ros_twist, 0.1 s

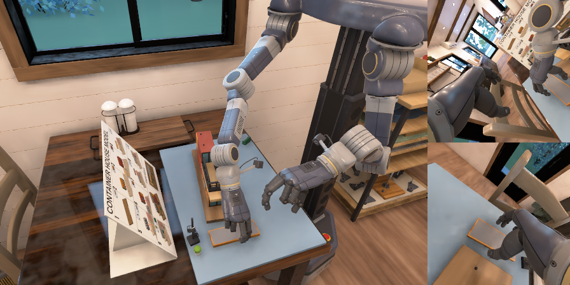R 552 182 46, 0 0 -100, 28 96 0, 67, tips 15 6 125, 24 87 126, 6 88 125, -10 40 66, -21 39 60. L 523 296 244, 43 8 -90, -84 40 -37, 68, tips 15 -5 125, 24 -88 125, 6 -88 126, -10 -40 66, -22 -39 60. Base. Camera 919 585 787, -44 -66 -61, -84 55 1

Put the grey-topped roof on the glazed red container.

right_twist: {linear: {x: 0.006, y: 0.000, z: -0.072}, angular: {x: 0.00, y: 0.00, z: 0.00}}
right_gripper: {position: 0.067}
right_thumb: {thumb_x: 0.000, thumb_y: 0.000, thumb_z: 0.000}
right_index: {index_x: 0.000, index_y: 0.000, index_z: 0.000}
right_middle: {middle_x: 0.000, middle_y: 0.000, middle_z: 0.000}
right_ring: {ring_x: 0.000, ring_y: 0.000, ring_z: 0.000}
right_little: {little_x: 0.000, little_y: 0.000, little_z: 0.000}
left_twist: {linear: {x: 0.000, y: 0.000, z: 0.000}, angular: {x: 0.00, y: 0.00, z: 0.00}}
left_gripper: {position: 0.068}
left_thumb: {thumb_x: 0.000, thumb_y: 0.000, thumb_z: 0.000}
left_index: {index_x: 0.000, index_y: 0.000, index_z: 0.000}
left_middle: {middle_x: 0.000, middle_y: 0.000, middle_z: 0.000}
left_ring: {ring_x: 0.000, ring_y: 0.000, ring_z: 0.000}
left_little: {little_x: 0.000, little_y: 0.000, little_z: 0.000}
cmd_vel: {linear: {x: 0.000, y: 0.000}, angular: {z: 0.00}}
